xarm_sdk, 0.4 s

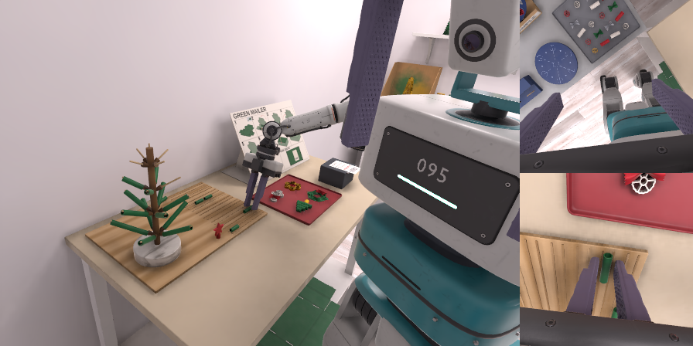R 157 -559 28, 30 16 -94, -48 88 0, 22. L 352 121 502, 0 0 -100, 0 -100 0, 128. Base. Camera 544 249 581, -41 -80 -43, -91 42 8
right.set_servo_cartesian([157.1, -559.0, 28.0, 179.9, 19.9, -151.4])
right.set_gripper_position(147)
left.set_servo_cartesian([352.1, 121.4, 502.4, -180.0, 0.0, 0.0])
left.set_gripper_position(850)
base.move(0.0, 0.0, 0.0)

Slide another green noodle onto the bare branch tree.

right.set_servo_cartesian([157.2, -559.5, 27.9, 179.9, 19.9, -151.3])
right.set_gripper_position(1)
left.set_servo_cartesian([352.5, 121.5, 502.3, -180.0, 0.0, 0.0])
